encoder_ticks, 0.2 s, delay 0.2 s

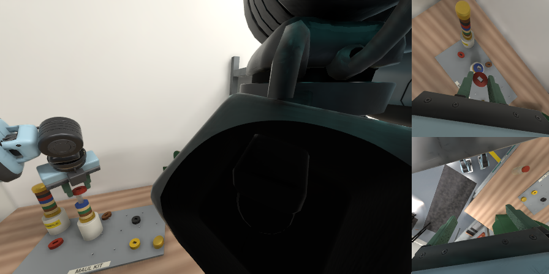R joints 144 9 -68 102 -55 107 -75, 298 13 373, 0 0 -100, 0 100 0, 110. L joints 38 105 -1 122 84 -97 -77, 377 527 226, 12 40 -91, 97 -26 1, 32. Torso joints 415. Base. Camera 196 34 523, 88 34 -34, 36 -93 0
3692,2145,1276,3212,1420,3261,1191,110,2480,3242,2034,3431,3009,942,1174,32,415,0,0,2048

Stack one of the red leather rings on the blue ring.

3691,2145,1275,3212,1420,3261,1191,110,2559,3262,1948,3448,3016,976,1138,20,415,0,0,2048
